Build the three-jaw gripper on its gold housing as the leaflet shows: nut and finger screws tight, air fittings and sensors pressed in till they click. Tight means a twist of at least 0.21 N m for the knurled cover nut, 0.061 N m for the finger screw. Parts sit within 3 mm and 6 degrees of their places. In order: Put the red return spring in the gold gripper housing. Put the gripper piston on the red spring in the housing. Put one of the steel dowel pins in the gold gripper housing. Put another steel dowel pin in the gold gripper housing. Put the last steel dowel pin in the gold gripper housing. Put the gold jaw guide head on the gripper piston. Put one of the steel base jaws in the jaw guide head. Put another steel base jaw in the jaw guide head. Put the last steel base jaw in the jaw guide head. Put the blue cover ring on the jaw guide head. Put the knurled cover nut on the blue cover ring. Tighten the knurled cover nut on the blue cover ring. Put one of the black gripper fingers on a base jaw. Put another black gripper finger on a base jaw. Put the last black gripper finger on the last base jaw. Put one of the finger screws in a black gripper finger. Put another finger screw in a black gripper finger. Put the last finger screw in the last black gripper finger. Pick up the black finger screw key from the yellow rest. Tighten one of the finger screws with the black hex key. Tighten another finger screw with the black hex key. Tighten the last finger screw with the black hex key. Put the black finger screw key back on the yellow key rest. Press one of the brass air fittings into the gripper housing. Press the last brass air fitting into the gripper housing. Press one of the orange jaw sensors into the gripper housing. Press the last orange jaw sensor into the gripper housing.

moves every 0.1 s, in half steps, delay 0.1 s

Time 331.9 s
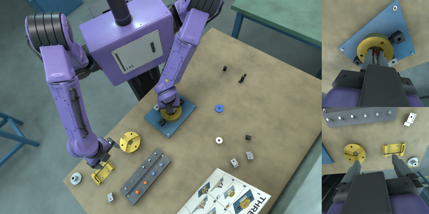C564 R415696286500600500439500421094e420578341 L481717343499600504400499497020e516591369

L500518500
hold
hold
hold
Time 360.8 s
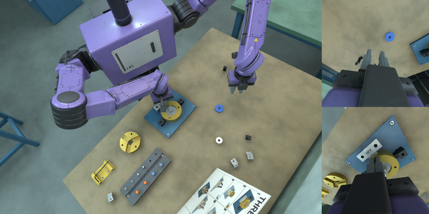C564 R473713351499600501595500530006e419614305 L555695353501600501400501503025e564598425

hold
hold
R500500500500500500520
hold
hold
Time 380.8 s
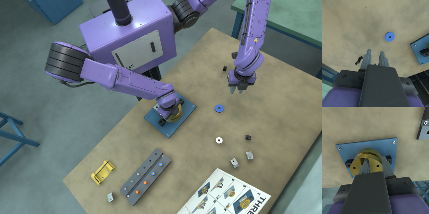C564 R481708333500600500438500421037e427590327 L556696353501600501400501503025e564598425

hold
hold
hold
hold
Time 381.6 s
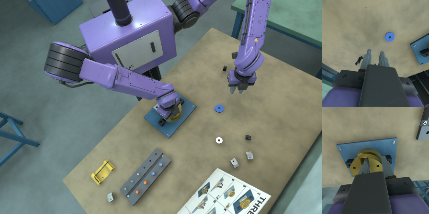C564 R481708333500600500438500421037e426590327 L555695353501600501400501503025e564598425

R500512500
R500512500
R499510502
R499506502
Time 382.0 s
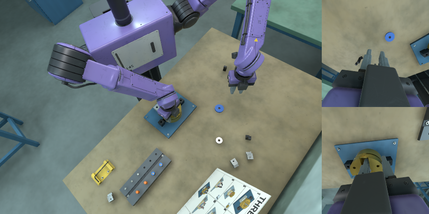C564 R481711333500600500438500421037e428591327 L555695353501600501400501503025e564598425

hold
hold
hold
R499498502
hold
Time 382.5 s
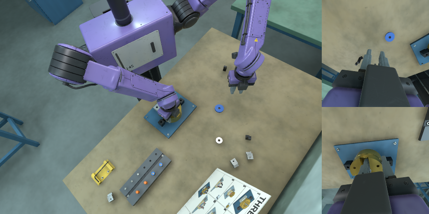C564 R481711333500600501438500421037e428591326 L556695353501600501400501503025e564598425

hold
hold
hold
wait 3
R499500502500500500514
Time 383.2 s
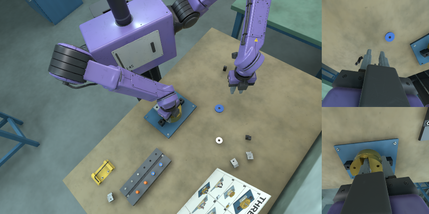C564 R481711333500600500438500421037e428591327 L556695353501600501400501503025e564598425

R499500502500500500510
hold
hold
hold
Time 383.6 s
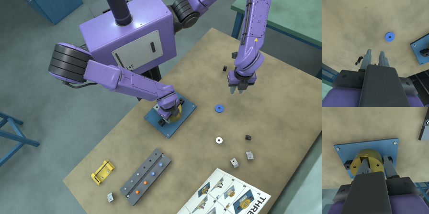C564 R481711333500600500438500421047e428591327 L555695353501600501400501503025e564598425

hold
R500484500 L500502486500500500517
R500462500 L504504469
R497432498 L508508442
R487414491 L510512422
R459418472 L511514403e497514406
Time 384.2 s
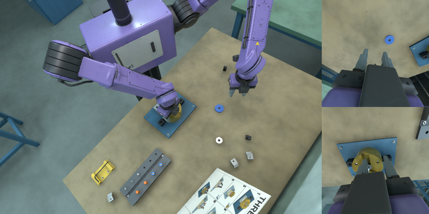C564 R481703333500600500438500421047e421586328 L557696347501600501400500503042e564598415

R429440448 L513516390e494522399
R403466433e386486475 L513518383e489528396
R391482425e383496475 L514518381e484532397
R388490423e384502481 L514518381e480540399
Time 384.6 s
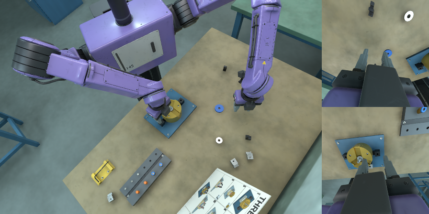C564 R469693324500600500438500421047e402583324 L559700327500600502400500503042e562603396

R390494424e386508489 L514516381e476544401
R390494424e387512495 L516516382e471554405
R390494424e387518502 L516518382498498499500e465562406
R387494424e388522508 L516522385
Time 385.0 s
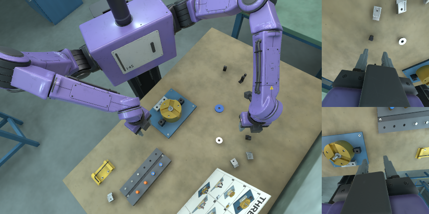C564 R449691310501600501438501421047e381585323 L562703306500600502400500503042e557612378

R387494424499498502500 L515528391
R388494423 L509542416
R390496424e408536521 L507556444
R400506431e424538515 L505556472
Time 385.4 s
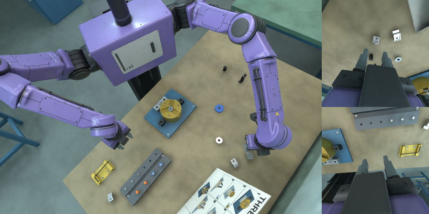C564 R430690296501600501439501421047e362591326 L564709289500600502400500502042e549627364

R413520443e442538506 L505546489
R441534462 L504526498
R468538480
R487530491
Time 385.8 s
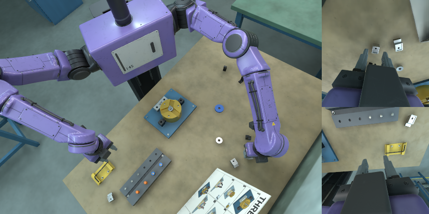C564 R416693287501600501439501421047e355597326 L564716286500600502400500502042e548631363

L502500501
hold
hold
hold
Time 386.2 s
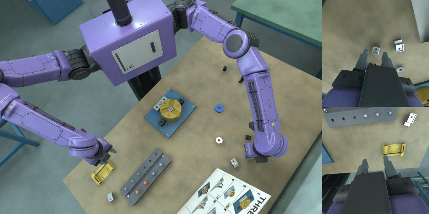C564 R415696286500600500439500421047e355597325 L564716287501600501400501502042e548631363

hold
hold
L499514497497500501500
L498526496496500502500
L498534496
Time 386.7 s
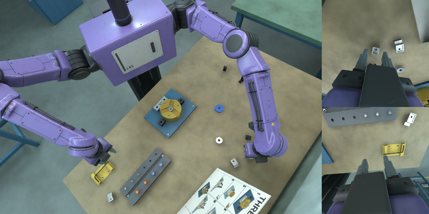C564 R415696286500600500439500421047e355597325 L564718286501600500400501502042e548631363

L497530498
L498522499
hold
hold
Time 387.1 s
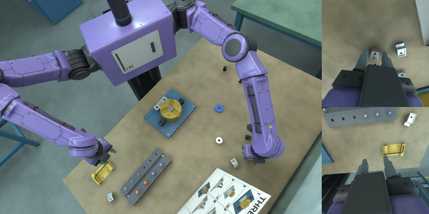C564 R415696286500600500439500421047e355597325 L564723286500600500400500502042e548635362

hold
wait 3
L500500500500500500471
hold
hold
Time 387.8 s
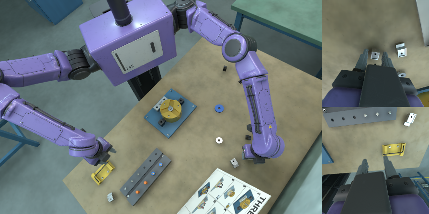C564 R415696286500600500439500421047e355597325 L564723286500600500400500502033e548635362

hold
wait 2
L499490502
L496480502
L487462508500504500500
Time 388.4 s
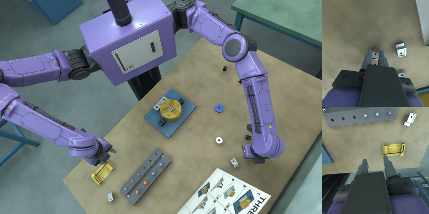C564 R415696286500600500439500421047e355597325 L564721286500600500400500502022e548634362

L473450515499512502500
L450444531501522503500
L426446544502530504500e522428539
L404456558503536507500
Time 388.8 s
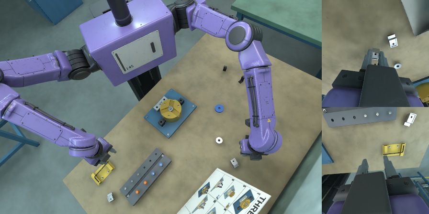C564 R415696286500600500439500421047e355597325 L558714289499600499401499510022e550626365

L392464564503542507500
L387472568503544507500
L385474569504546505500
L385474569505546506500e500462524
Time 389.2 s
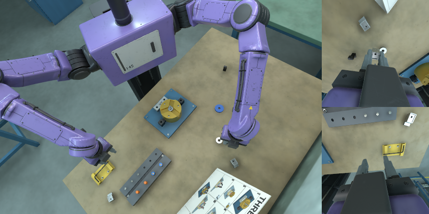C564 R415696286500600500439500421047e355597325 L539708300496600501406496535022e553614372

L385474569505546506500
L386474570505546506500
L385474569505544506500
L385474569505544506500
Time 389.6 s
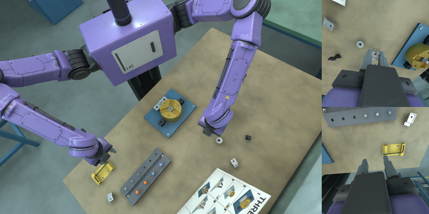C564 R415696286500600500439500421047e355597325 L517702314493600505422492562022e551605377

L385474569505546506500e481480499
L386474570507546505500e479484495
L386474570507546505500
L387474568507546505500
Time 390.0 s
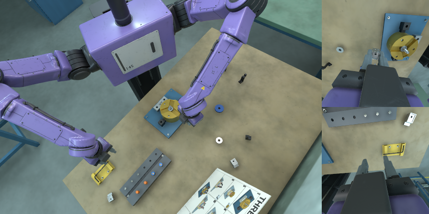C564 R415696286500600500439500421047e355597325 L496698326493599510442488581022e547601376

L390478568507544505500
L399490562505540503500
L412508553505536503500e462504467
L436530541503526502500e469518464
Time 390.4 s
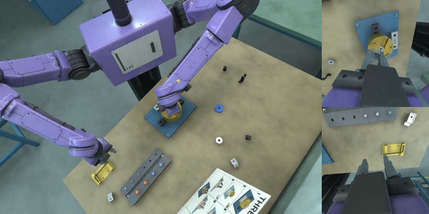C564 R415696286500600500439500421047e355597325 L480696336494599514462485591022e541599373

L460542526503516502500
L481542514502508501500
L494530505
L499516502
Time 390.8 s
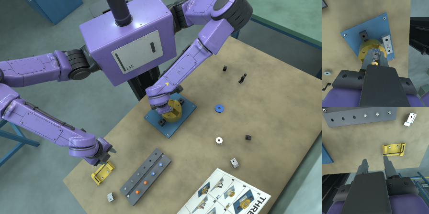C564 R415696286500600500439500421047e355597325 L473702340495598517472482594022e536602368

hold
hold
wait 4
L500500500
L500504500
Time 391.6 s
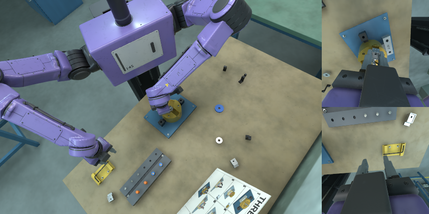C564 R415696286500600500439500421047e355597325 L473704340495598517472483594022e536603367

L500506500
L500508500
L500506500
L499504497
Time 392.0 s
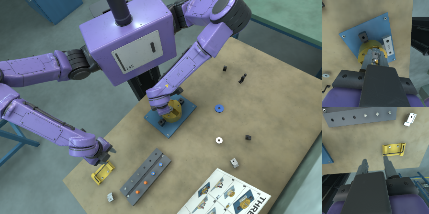C564 R415696286500600500439500421047e355597325 L473705340495598517472483594022e536603366

L499502497496500499500
L501502498486500495500
L500502500477500494500
L499502504474500492500
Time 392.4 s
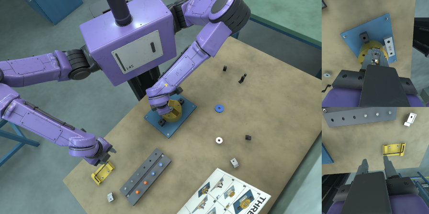C564 R415696286500600500439500421047e355597325 L473706340497599510471490595022e534601367

L499502504477500494500
L502502504
L505502503
L503504502
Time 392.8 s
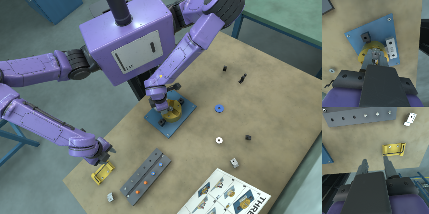C564 R415696286500600500439500421047e355597325 L473706341500600500471500596022e530597369

L500506500
L496506499
L494504498
L496506499
